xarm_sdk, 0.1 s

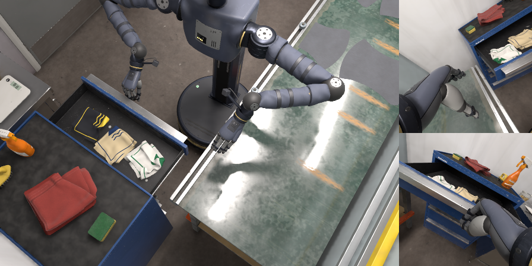R 431 -202 108, 24 24 -94, 97 1 25, 0, tips 15 43 123, 21 51 126, 4 49 123, -13 51 122, -28 52 109. L 451 262 241, 7 -18 -98, -99 7 -8, 96, tips 15 9 124, 21 -102 125, 4 -103 125, -12 -104 122, -27 -101 104. Base. Camera 945 479 1581, -32 -21 -92, -52 86 -2
right.set_servo_cartesian([430.6, -201.7, 107.9, 165.3, -13.6, 93.9])
right.set_gripper_position(0)
right.move_thumb(14.7, 43.5, 123.4)
right.move_index(21.2, 51.3, 125.8)
right.move_middle(4.2, 48.5, 123.3)
right.move_ring(-12.6, 51.0, 121.6)
right.move_little(-28.0, 52.4, 109.4)
left.set_servo_cartesian([451.2, 262.0, 241.1, -175.2, -9.8, -95.1])
left.set_gripper_position(850)
left.move_thumb(14.6, 9.2, 123.9)
left.move_index(21.0, -102.0, 125.5)
left.move_middle(4.1, -103.3, 125.1)
left.move_ring(-12.5, -103.5, 121.7)
left.move_little(-27.3, -101.1, 104.0)
base.move(0.0, 0.0, 0.0)

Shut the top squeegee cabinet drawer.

right.set_servo_cartesian([434.3, -203.1, 106.1, 165.7, -13.7, 93.9])
right.move_thumb(15.2, 45.3, 122.5)
right.move_index(21.1, 48.1, 124.7)
right.move_middle(4.3, 51.0, 124.3)
right.move_ring(-12.7, 51.4, 121.7)
right.move_little(-27.9, 52.4, 109.4)
left.set_servo_cartesian([452.0, 261.7, 240.9, -175.2, -9.8, -95.1])
left.set_gripper_position(849)
left.move_thumb(14.7, 8.4, 124.4)
left.move_index(21.0, -103.5, 125.3)
left.move_middle(4.1, -102.7, 125.1)
left.move_ring(-12.4, -102.8, 121.7)
left.move_little(-27.5, -102.1, 104.1)
